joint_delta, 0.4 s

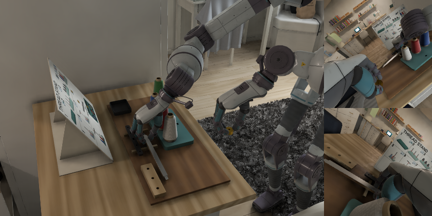R joints 62 32 -55 89 15 -75 60, 823 -186 42, 6 -9 -99, 97 -25 8, 10, tips 22 43 153, 33 73 154, 9 74 155. L joints 92 49 -84 114 51 -63 50, 689 98 202, 0 0 -100, -93 38 0, 16, tips 21 -40 153, 34 -76 154, 10 -77 155. Torso joints 520. Camera 1340 646 807, -49 -68 -54, -81 58 0

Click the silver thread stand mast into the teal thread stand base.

R507506506518506485491490t504531487i497485494m499483492 L500500500501500500500485t500490497i499505499m500506498
